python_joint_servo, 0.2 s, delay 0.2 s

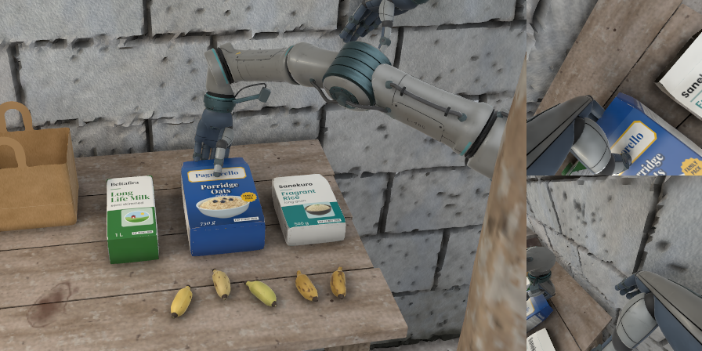R joints 146 43 58 118 79 62 -93, 511 -19 1078, 7 52 -85, 95 -29 -10, 93, tips 15 -10 122, 21 103 119, 4 105 123, -13 105 119, -28 101 98. L joints 109 14 27 45 -21 -92 -10, 622 305 858, -43 68 -60, -45 41 79, 23, tips 15 -13 123, 21 -54 121, 4 -48 121, -12 -50 119, -29 -61 108. Torso joints 736. Camera -169 1142 1646, 52 -64 -56, -77 -64 2
right.servo_j([2.542, 0.744, 1.018, 2.066, 1.374, 1.081, -1.617])
right.gripper.move(0.093)
right.move_thumb(0.015, -0.010, 0.122)
right.move_index(0.021, 0.103, 0.119)
right.move_middle(0.004, 0.105, 0.123)
right.move_ring(-0.013, 0.105, 0.119)
right.move_little(-0.028, 0.101, 0.098)
left.servo_j([1.896, 0.236, 0.469, 0.789, -0.368, -1.601, -0.171])
left.gripper.move(0.023)
left.move_thumb(0.015, -0.013, 0.123)
left.move_index(0.021, -0.054, 0.121)
left.move_middle(0.004, -0.048, 0.121)
left.move_ring(-0.012, -0.050, 0.119)
left.move_little(-0.029, -0.061, 0.108)
torso.move(0.736)

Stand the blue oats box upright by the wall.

right.servo_j([2.543, 0.745, 1.018, 2.069, 1.373, 1.081, -1.615])
left.servo_j([2.087, 0.381, 0.486, 1.033, -0.436, -1.539, -0.146])
left.gripper.move(0.000)
left.move_thumb(0.016, -0.032, 0.119)
left.move_index(0.020, -0.043, 0.117)
left.move_middle(0.004, -0.043, 0.121)
left.move_ring(-0.012, -0.048, 0.119)
left.move_little(-0.027, -0.058, 0.107)
